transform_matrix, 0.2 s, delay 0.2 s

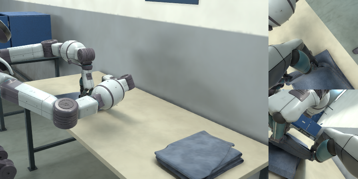R 739 -289 122, 1 58 -81, 0 81 58, 0, tips 21 49 154, 31 65 156, 6 61 153. L 594 -284 121, 0 50 -87, 1 87 50, 0, tips 20 -46 153, 31 -61 155, 5 -63 153. Base. Camera -181 -1799 733, 58 75 -32, 80 -60 3
right matrix: -1.000 0.002 0.013 0.739 0.009 0.811 0.585 -0.289 -0.010 0.585 -0.811 0.122; gripper: 0.000; thumb: 0.021 0.049 0.154; index: 0.031 0.065 0.156; middle: 0.006 0.061 0.153
left matrix: -1.000 0.006 0.001 0.594 0.006 0.866 0.499 -0.284 0.003 0.499 -0.866 0.121; gripper: 0.000; thumb: 0.020 -0.046 0.153; index: 0.031 -0.061 0.155; middle: 0.005 -0.063 0.153
base: 0.000 0.000 0.000

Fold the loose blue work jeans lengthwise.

right matrix: -1.000 0.000 0.015 0.740 0.010 0.796 0.606 -0.298 -0.012 0.606 -0.796 0.101; thumb: 0.026 0.084 0.138; index: 0.028 0.040 0.144; middle: 0.007 0.052 0.149
left matrix: -1.000 0.006 0.002 0.593 0.006 0.850 0.527 -0.293 0.002 0.527 -0.850 0.100; thumb: 0.026 -0.080 0.138; index: 0.028 -0.039 0.143; middle: 0.006 -0.054 0.148
